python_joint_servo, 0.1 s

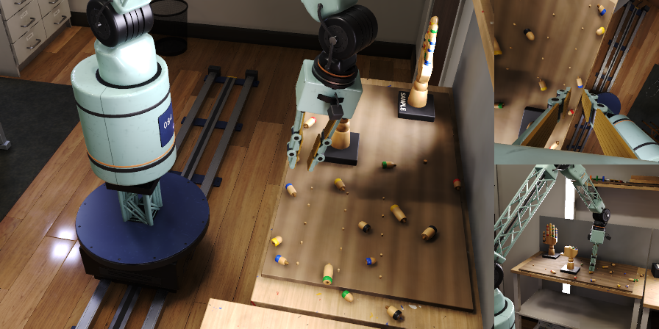R joints 31 33 104 -4 54 -129, 606 -364 111, -20 5 -98, -96 -19 18, 30. Torso joints 12. Base. Camera 689 -1370 917, -16 75 -64, 98 21 0
arm.servo_j([0.537, 0.584, 1.813, -0.067, 0.943, -2.253])
arm.gripper.move(0.030)
torso.move(0.012)
base.move(0.000, 0.000, 0.000)

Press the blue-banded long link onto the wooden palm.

arm.servo_j([0.601, 0.587, 1.844, 0.017, 0.858, -2.601])
